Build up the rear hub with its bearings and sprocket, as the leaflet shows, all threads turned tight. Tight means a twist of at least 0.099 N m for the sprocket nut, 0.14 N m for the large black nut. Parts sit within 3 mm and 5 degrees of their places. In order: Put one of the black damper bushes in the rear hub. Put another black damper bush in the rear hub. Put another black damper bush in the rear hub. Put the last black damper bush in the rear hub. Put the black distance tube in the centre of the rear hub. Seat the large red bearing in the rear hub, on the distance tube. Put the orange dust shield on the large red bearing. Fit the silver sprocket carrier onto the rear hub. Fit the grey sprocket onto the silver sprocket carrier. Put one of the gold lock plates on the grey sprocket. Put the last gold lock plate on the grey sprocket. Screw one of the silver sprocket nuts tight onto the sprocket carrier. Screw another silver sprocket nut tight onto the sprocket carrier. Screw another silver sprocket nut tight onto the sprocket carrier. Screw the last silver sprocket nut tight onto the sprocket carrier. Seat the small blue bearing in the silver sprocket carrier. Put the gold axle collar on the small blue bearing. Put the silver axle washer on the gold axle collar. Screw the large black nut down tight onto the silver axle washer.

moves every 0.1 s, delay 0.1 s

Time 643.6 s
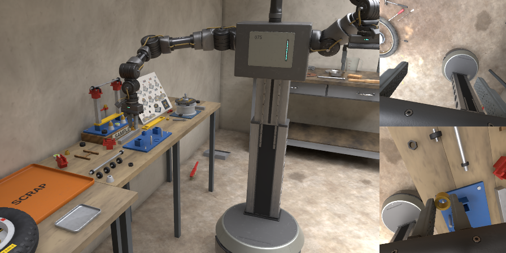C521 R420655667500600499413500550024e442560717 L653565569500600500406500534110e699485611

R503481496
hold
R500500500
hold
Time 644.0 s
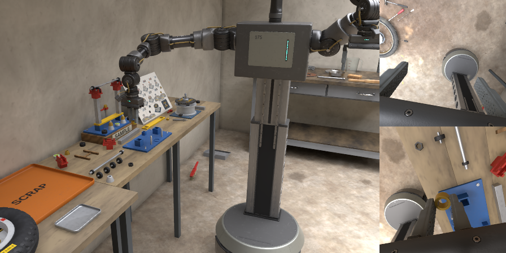C521 R421649665500600500413500550024e442558718 L653565569500600500406500534110e699485611

hold
hold
hold
B497500500
B491500499
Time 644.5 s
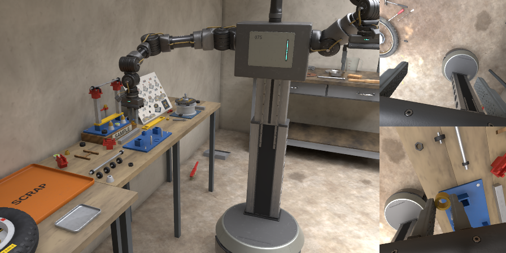C521 R421649665500600500413500550024e442558717 L653565569500600500406500534110e699485611

B484500499
B477500499
B471500499
B465500499
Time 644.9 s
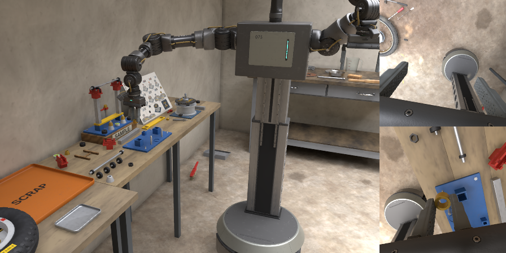C521 R423649673500600500414500550024e444558724 L654565575500600500406500535110e701485616

B459500499
B453500498
B448500497
B443500496
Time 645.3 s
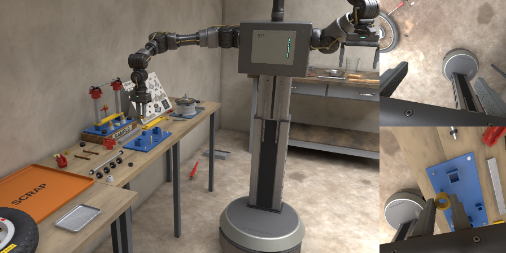C521 R429649691500600500414500551024e450558740 L660565592500600500407500536110e706485631

B439500496
B435500495
B431500495
B430500495
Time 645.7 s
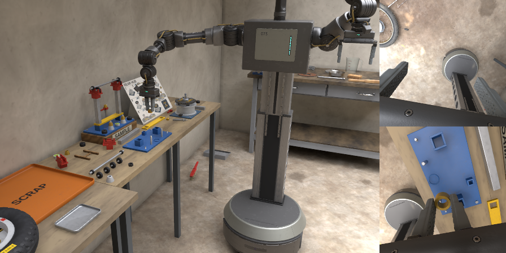C521 R438649717500600500415500552024e459558766 L667565616500600500407500537110e714485654

B427500495
B426500494
B424501494
B424501494
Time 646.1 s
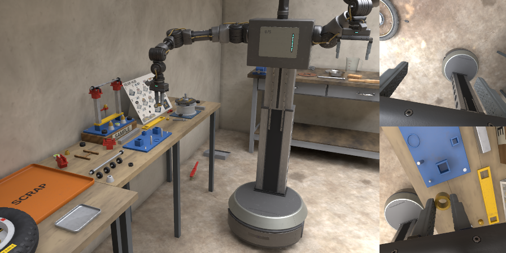C521 R449649748500600500415500553024e471558796 L677565644500600500407500538110e724485681

B422500495
B425500497
B425500495
B428501493
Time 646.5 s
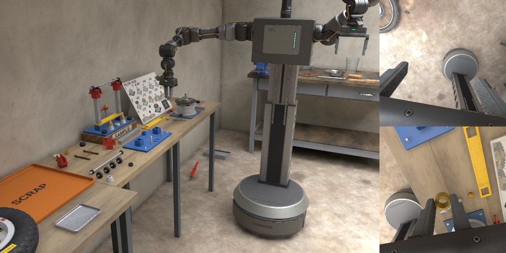C521 R461649781500600500416500554024e483558827 L687564673500600500408500539110e735485708

B430501494
B434500496
B438500498
B442500497
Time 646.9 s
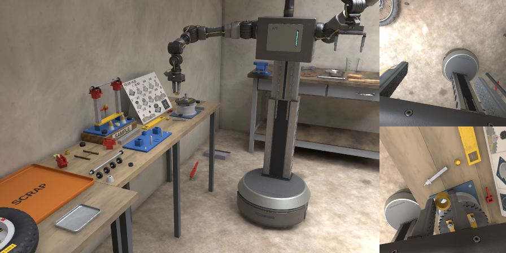C521 R472649810500600500417500556024e495558857 L697564699500600500409500541110e745485734

B447500495
B452500496
B457500496
B462500497
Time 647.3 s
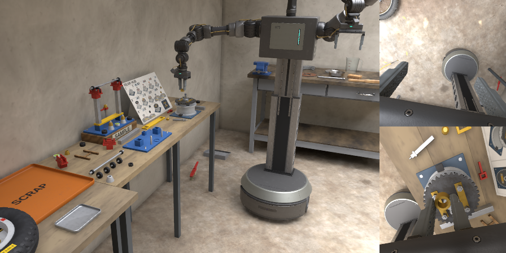C521 R481649832500600500418500557024e505558880 L704564718500600500409500542110e753485754

B468500498
B475500498
B482500499
B488500499
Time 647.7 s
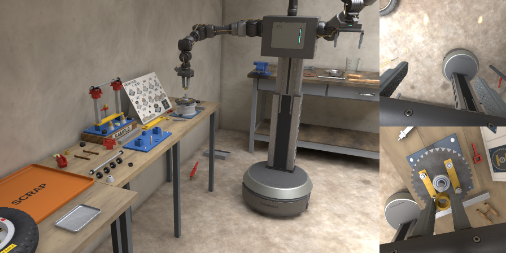C521 R486649844500600499418500557024e511558893 L709564729500600500409500542110e758485766

hold
hold
hold
hold
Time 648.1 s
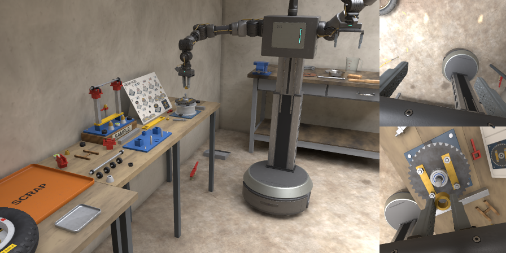C521 R487649846500600500418500557024e512558896 L709564731500600500409500542110e759485768

hold
hold
hold
hold
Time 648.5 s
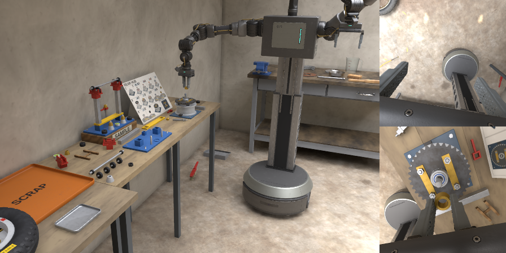C521 R487649846500600500418500557024e512558896 L709564731500600500409500542110e759485768

hold
R497504493
R495509487
R496514488
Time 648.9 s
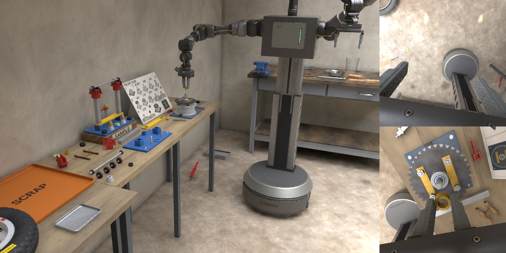C521 R486650845500600500418500557024e512558896 L709565730500600500409500542110e759485768

R498516493
R499512497
R500505499
hold
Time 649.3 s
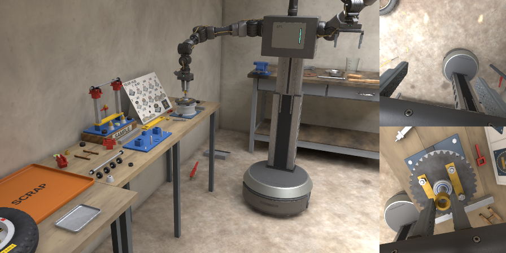C521 R485655842500600500418500557024e512561890 L709565730500600500409500542110e759485768

hold
hold
R500500500
R499502500
R499506500
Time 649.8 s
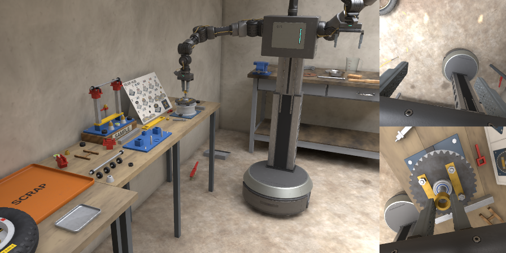C521 R485655842500600500418500557024e512561890 L709565730500600500409500542110e759485768

R500511500
R501518500
R500522501
R500520500
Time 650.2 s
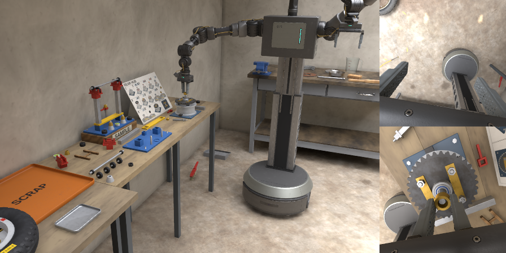C521 R485659842500600500418500557024e512563889 L709565730500600500409500542110e759485768

R500515500
hold
hold
hold
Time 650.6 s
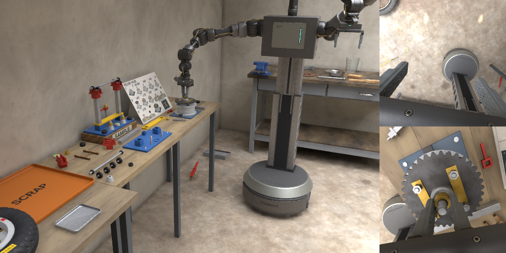C521 R485665842500600500418500557024e512566887 L709565730500600500409500542110e759485768

hold
R500500500500500500510
R500500500500500500508
hold
hold
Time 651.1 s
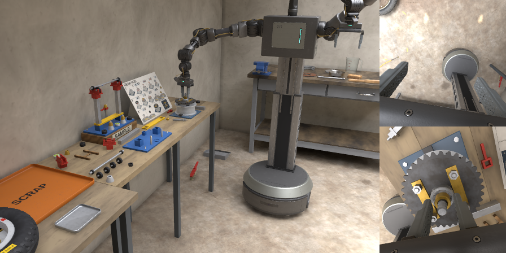C521 R485665842500600500418500557034e512566887 L709565730500600500409500542110e759485768

R500498500
R500486500
R500472500
R500465500
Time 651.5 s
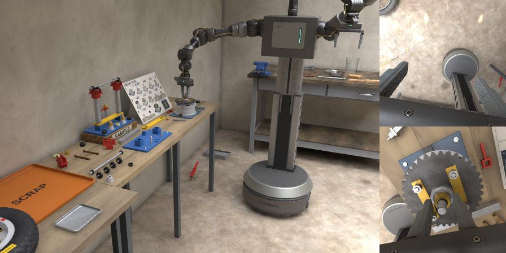C521 R485664842500600500418500557032e512565888 L709565730500600500409500542110e759485768

R500467500
R501479501
hold
hold
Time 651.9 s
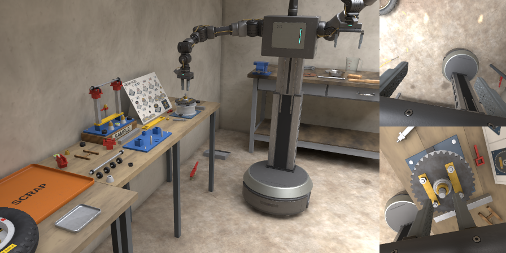C521 R485652842500600500418500557032e512560891 L709565731500600500409500542110e759485768

hold
hold
R500500500
hold
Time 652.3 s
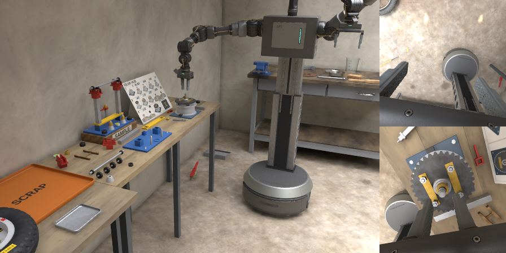C521 R485652842500600500418500557032e512560892 L709565730500600500409500542110e759485768

R501500500
hold
hold
hold
B502500497
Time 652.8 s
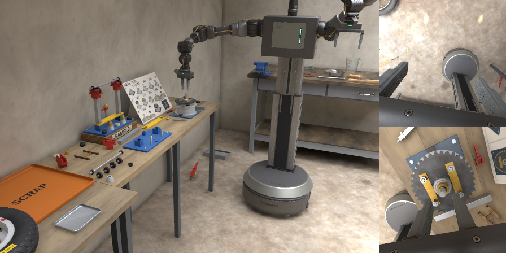C521 R485652842500600500418500557032e512560891 L709565730500600500409500542110e759485768

B509500486
B518500471
R498502500 L497501497 B528499456
B536498444
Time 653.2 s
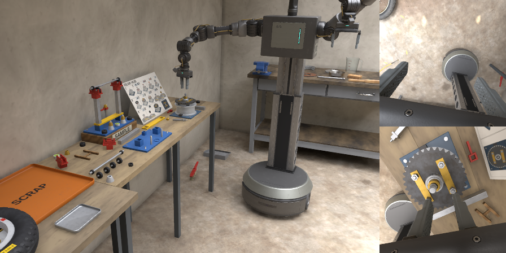C521 R483651848499600500421500561032e511560894 L701564725499600500412500547110e754485762

R496503500 L494501497 B543497434
R497502500500501500500 L496500499 B547497429
R499500502500501500500 L498499501 B549497426
B548497426
